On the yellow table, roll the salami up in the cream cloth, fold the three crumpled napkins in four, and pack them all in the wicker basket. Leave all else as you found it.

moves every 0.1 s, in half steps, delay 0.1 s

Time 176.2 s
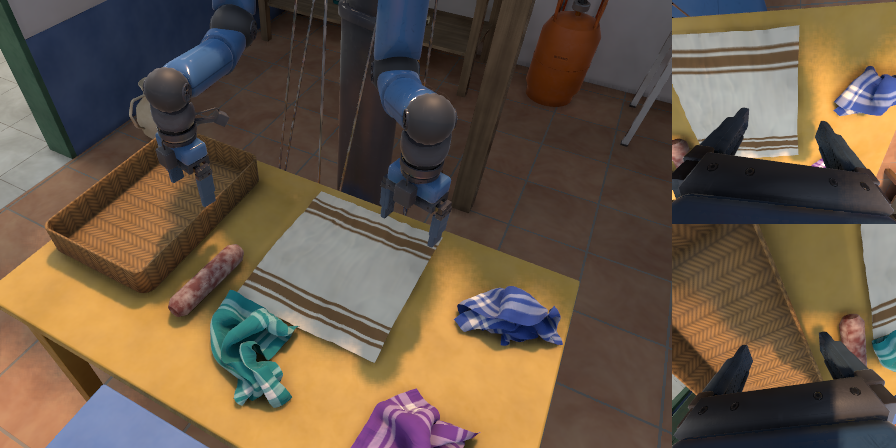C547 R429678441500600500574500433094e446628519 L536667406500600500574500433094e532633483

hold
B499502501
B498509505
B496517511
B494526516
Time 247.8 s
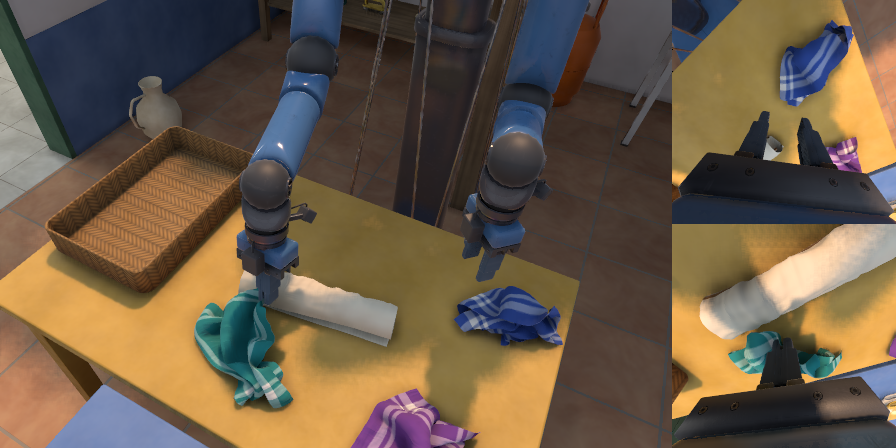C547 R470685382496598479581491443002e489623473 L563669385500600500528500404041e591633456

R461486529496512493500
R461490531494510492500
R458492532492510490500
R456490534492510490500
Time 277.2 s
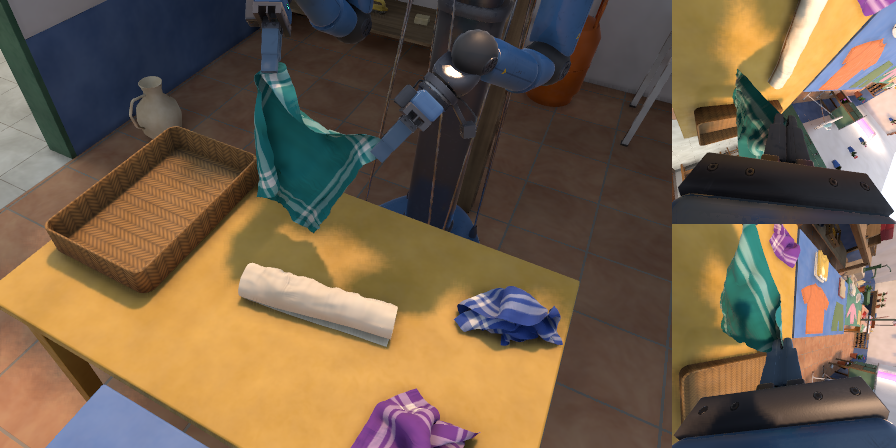C547 R473617450498565424485424436002e512633540 L521639424435566463491444418005e612633495

R501524511492514477500 L520464501490506483500
R501526511492514477500 L520462501490504485500
R503526511493512480500 L518462501488504484500
R503524511493512480500 L516464502488504482500
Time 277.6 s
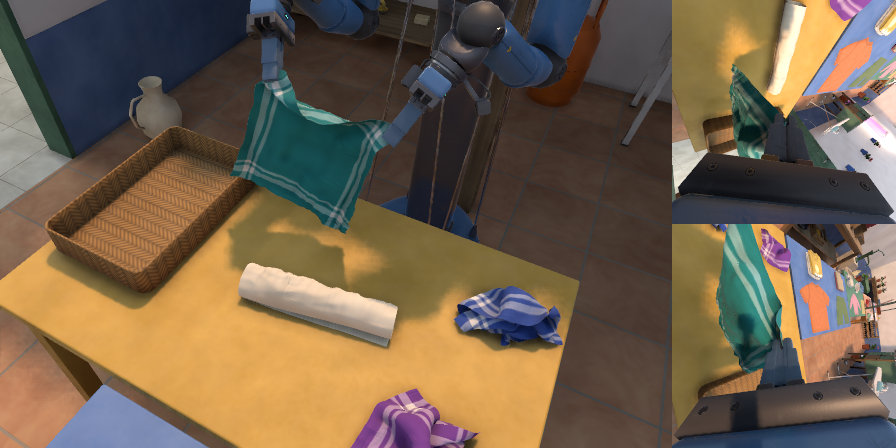C547 R473622452501560420466425443002e517633547 L525631424442570459480439423005e609633492

R502522509492514477500 L514470502488504482500
R500516506493512480500 L513480499490504483500
R499508504497506489500 L506488500494504490500
R499502502499502496500
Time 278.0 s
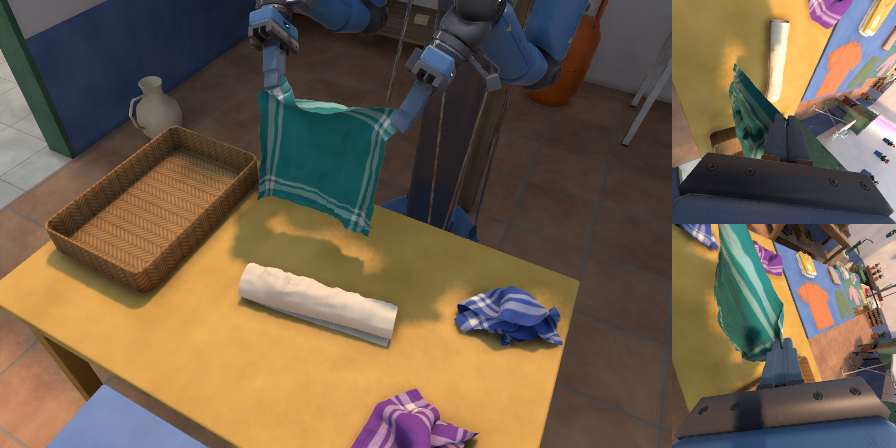C547 R473626454502556417452428450002e521633551 L528626424448573456471437428005e606633490

hold
hold
hold
hold
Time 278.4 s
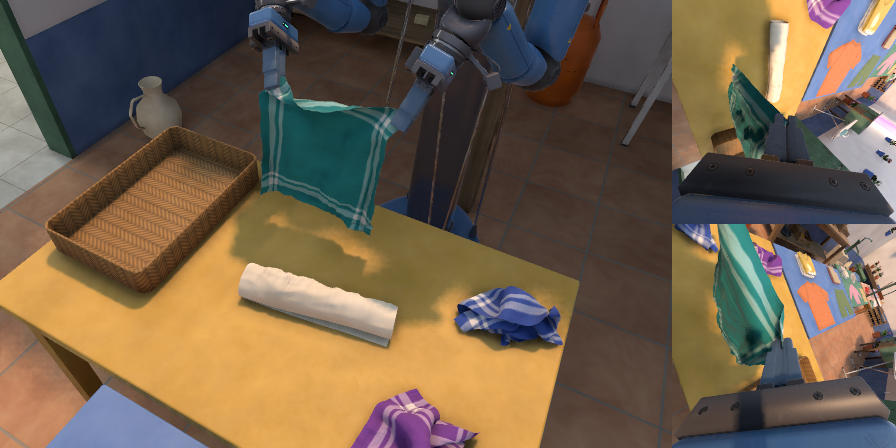C547 R473626454502556417451429450002e521633551 L528626424448573456471437428005e606633490

hold
hold
hold
hold
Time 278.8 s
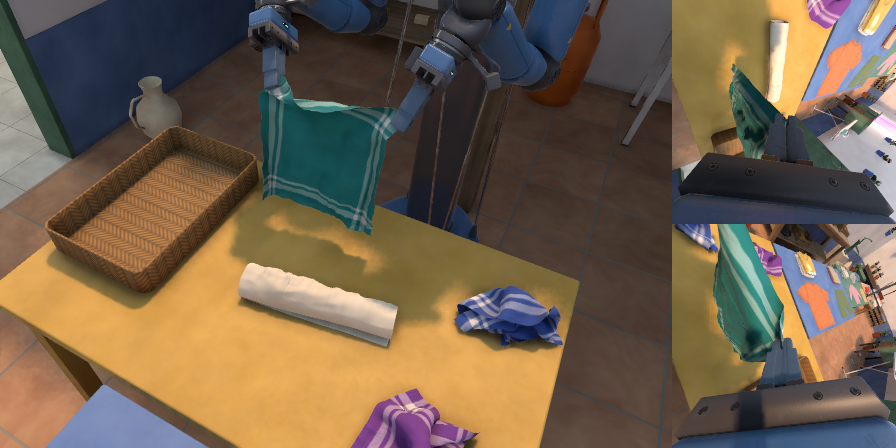C547 R473626454502556417451429450002e521633551 L527626424448573456471437428005e606633490

hold
hold
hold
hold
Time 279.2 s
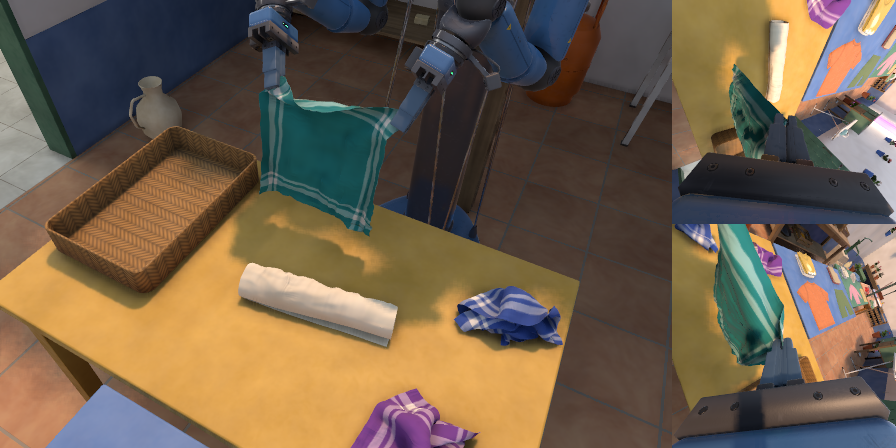C547 R473626454502556417451429450002e521633551 L527626424448573456471437428005e606633490

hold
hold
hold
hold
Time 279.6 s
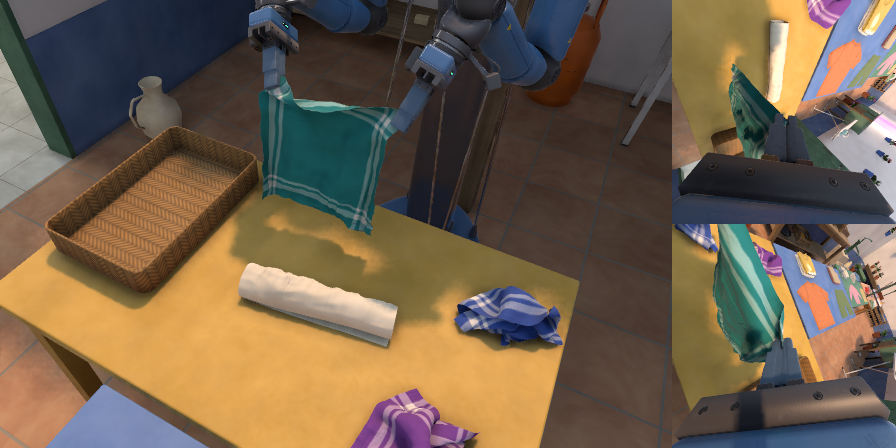C547 R473626454502556417451429450002e521633551 L527626424448573456471437428005e606633490

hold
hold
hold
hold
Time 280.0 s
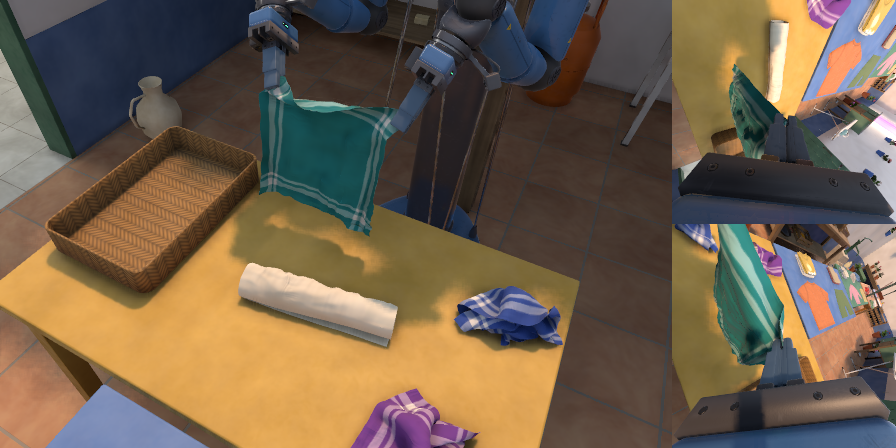C547 R473626454502556417451429450002e521633551 L527626424448573456471437428005e606633490

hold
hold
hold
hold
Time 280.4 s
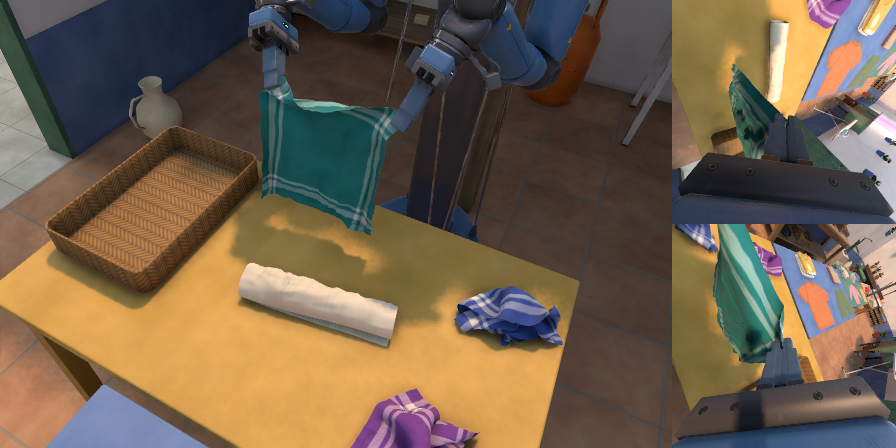C547 R473626454502556417451429450002e521633551 L527626424448573456471437428005e606633490

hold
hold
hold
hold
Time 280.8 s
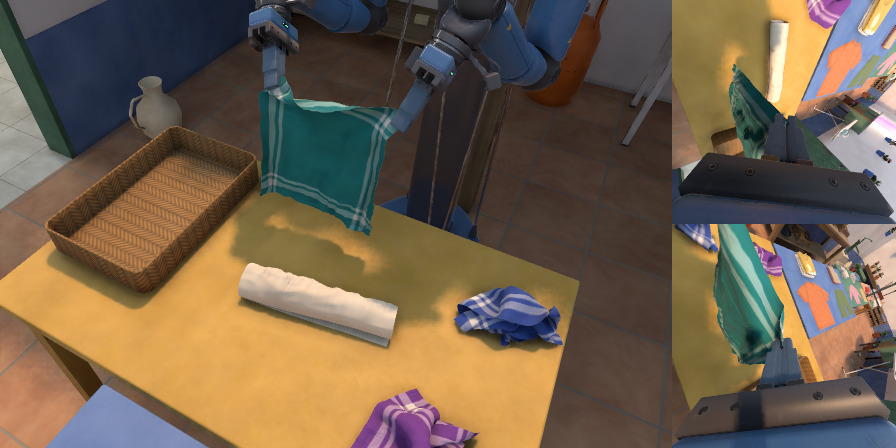C547 R473626454502556417451429450002e521633551 L527626424448573456471437428005e606633490

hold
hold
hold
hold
